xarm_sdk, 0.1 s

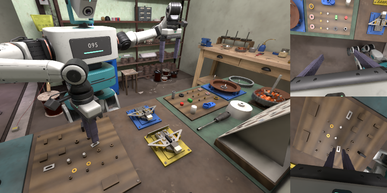R 444 -182 48, 0 0 -100, -100 -8 0, 26. L 315 401 219, 0 0 -100, 0 -100 0, 128. Base. Camera 832 -282 444, -62 59 -52, 68 74 2
right.set_servo_cartesian([443.7, -182.4, 48.4, 179.9, -0.1, -85.3])
right.set_gripper_position(176)
left.set_servo_cartesian([315.4, 400.7, 218.7, 180.0, 0.0, 0.0])
left.set_gripper_position(850)
base.move(0.0, 0.0, 0.0)

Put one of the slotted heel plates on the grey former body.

right.set_servo_cartesian([443.6, -181.6, 46.0, 179.9, -0.1, -85.3])
base.move(-0.1, 0.0, 0.0)
